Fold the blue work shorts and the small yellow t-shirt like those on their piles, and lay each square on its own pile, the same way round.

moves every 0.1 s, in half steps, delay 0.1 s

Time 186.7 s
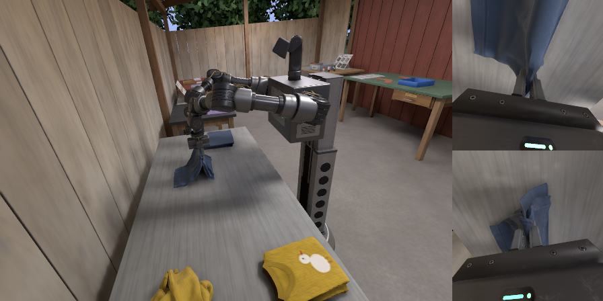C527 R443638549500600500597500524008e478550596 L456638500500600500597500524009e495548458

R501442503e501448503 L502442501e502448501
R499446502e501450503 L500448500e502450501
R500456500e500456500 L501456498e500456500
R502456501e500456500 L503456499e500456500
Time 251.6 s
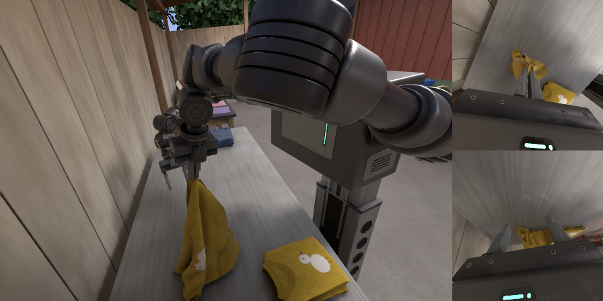C527 R437639442525583449590500544071e463555515 L471582374480596517588510547004e517507310

L493474536503500503500
L492474539505500504500
L491476543505502506500
L490480545505502506500
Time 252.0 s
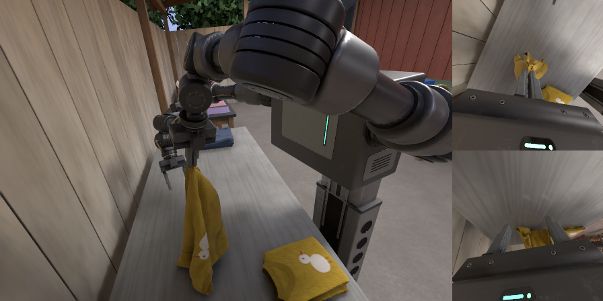C527 R437639442525583449590500544071e463555515 L469576381477595520588511547004e517504315

L489482543503500505500
L491482541503500505500
L490484537503502505500
L492488531505502506500
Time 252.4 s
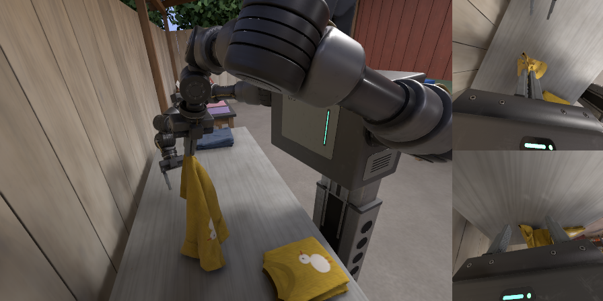C527 R437639442525583449590500544071e463555515 L467572390474594522588513546004e515503321

L495490522e501494511
L498494514503500503500e503494505
L498496508503500503500
hold
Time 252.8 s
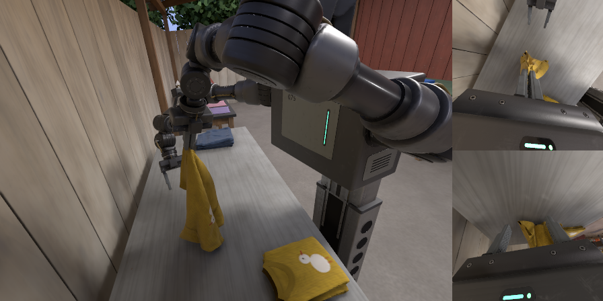C527 R437639442525583449590500544071e463555515 L466570396471593525588515546004e515501324

hold
hold
hold
hold
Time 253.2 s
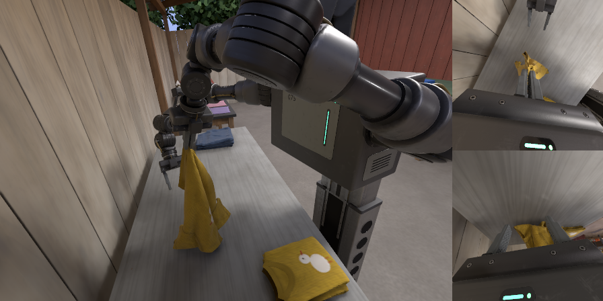C527 R437639442525583449590500544071e463555515 L466570396471592525588515546004e515502324

hold
hold
hold
hold
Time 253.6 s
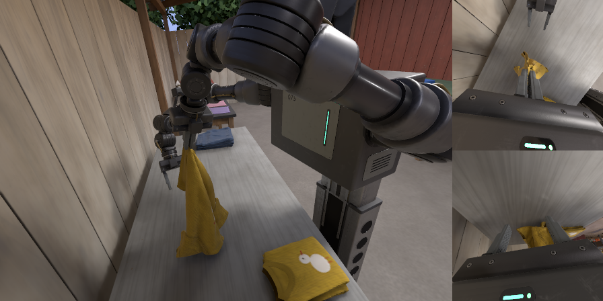C527 R437639442525583449590500544071e463555515 L466570396471592525588515546004e515502324

hold
hold
hold
hold
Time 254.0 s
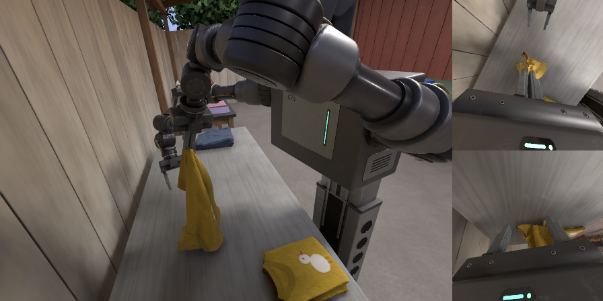C527 R437639442525583449590500544071e463555515 L466570396471592525588515546004e515502324

hold
hold
hold
hold
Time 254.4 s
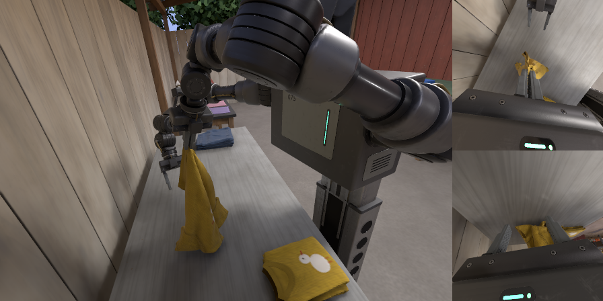C527 R437639442525583449590500544071e463555515 L466570396471592525588515546004e515502324

hold
hold
hold
hold
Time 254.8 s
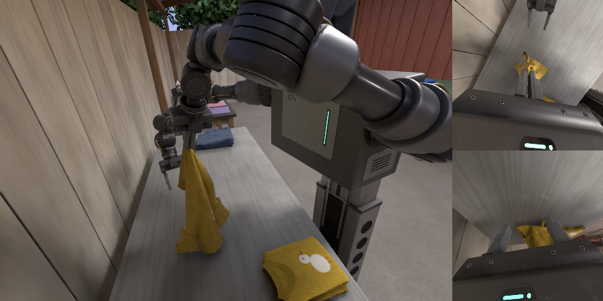C527 R437639442525583449590500544071e463555515 L466570396471592525588515546004e515502324

hold
hold
hold
hold
hold
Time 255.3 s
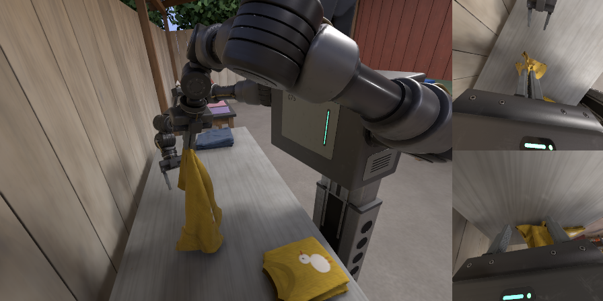C527 R437639442525583449590500544071e463555515 L466570396471592525588515546004e515502324

hold
hold
hold
hold
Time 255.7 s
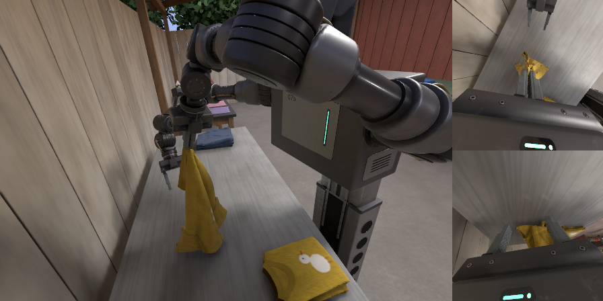C527 R437639442525583449590500544071e463555515 L466570396471592525588515546004e515502324

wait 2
R500496500 L503496499
R500484500e499484497 L503484499e502484501
R501468498e499468497 L500468500e499468502
R503458499e499456497 L500456500e499456502
R502458501e499456497 L502458501e499458502
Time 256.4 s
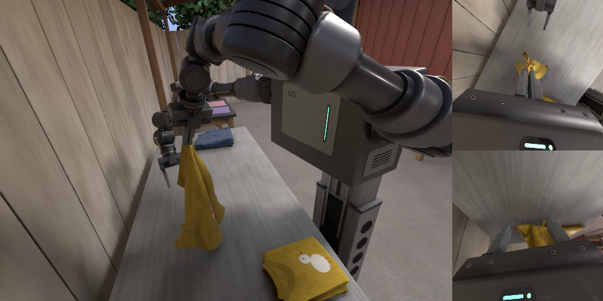C527 R437634441525583449590500544071e463551515 L465565396471592525588515546004e515498324

R502468501e499468497 L503470499e500468500
L500486500
R500498500 L498496499
hold
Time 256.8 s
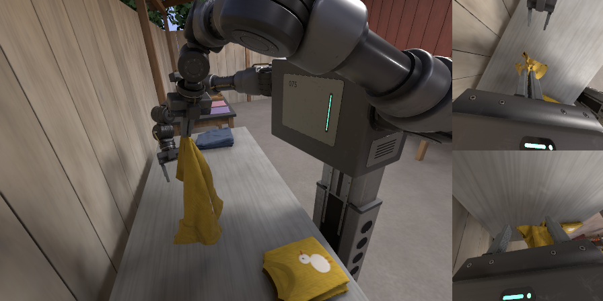C527 R437629442525583449590500544071e463544515 L466560396471592525588515546004e515492324

hold
hold
hold
B500500498
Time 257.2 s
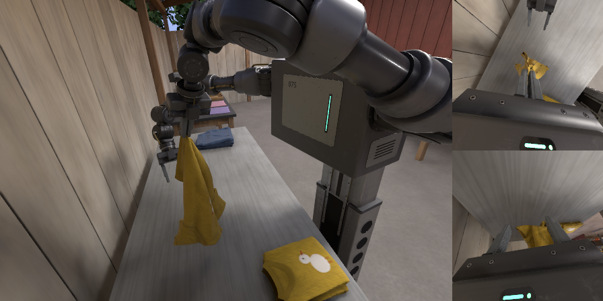C527 R437629442525583449590500544071e463545515 L466560396471592525588515546004e515492324

B499500491
B498500480
B497500468
R503498505 B496500458
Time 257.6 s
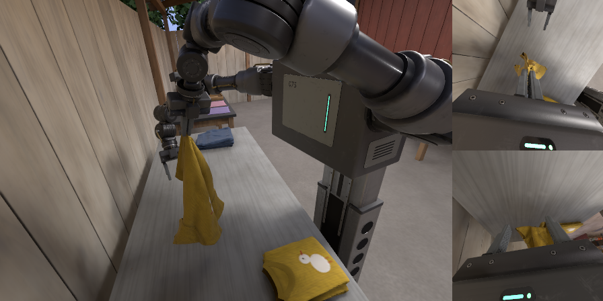C527 R439629447523583449591500541071e467545518 L465560400472592527589515543004e513492326

L503498505 B495500449
L503498505 B494500441
R501500503 L501500503500502500500 B493500433
L502500501 B492500427
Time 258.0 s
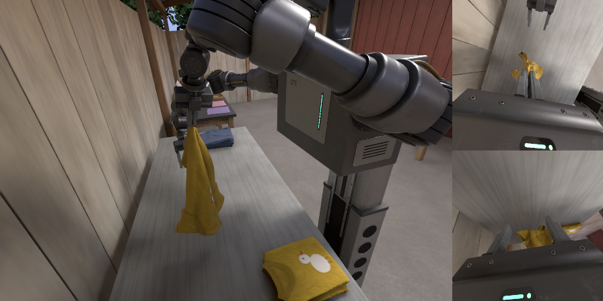C527 R449629471514583446597500526071e485545535 L468560421476592531595515528004e504492338

B492501423
B492501420
B492501419
B492501419
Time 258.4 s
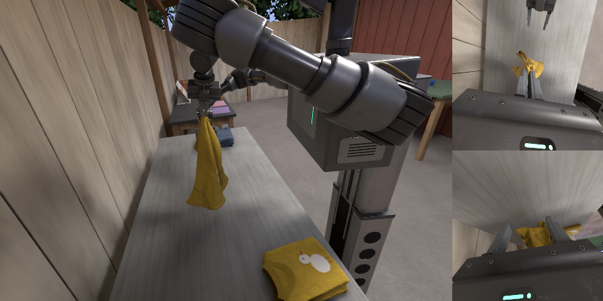C527 R469629502502583444600500503071e519545555 L476560449484592535599515505004e493492359

B492501422
B492501426
B493501431
B494500438
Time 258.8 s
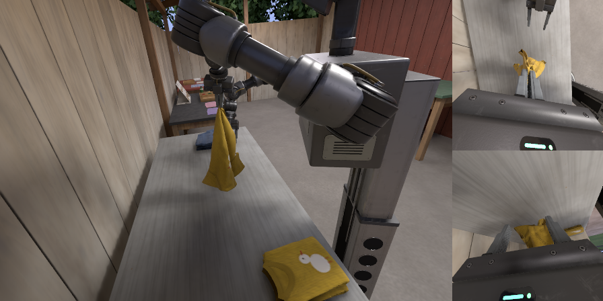C527 R497629527489583445598500480071e558545568 L491560474493592538597515482004e487492384

B495500447
B495500455
R497500497 B496500464
B498500475
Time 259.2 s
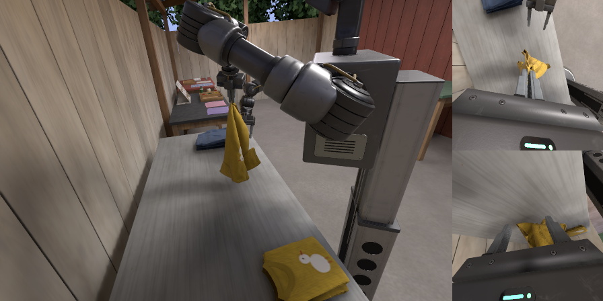C527 R518629540480583447594500465071e587545571 L504560488499592539593515467004e486492401

R499498497 L499498497 B499500486
R495498496 L495500496
hold
hold
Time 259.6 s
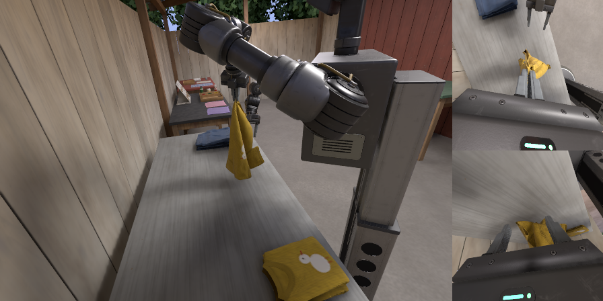C527 R523629542478583448592500462071e595545571 L507560491500592539592515464004e486492406

hold
R502500501
hold
hold
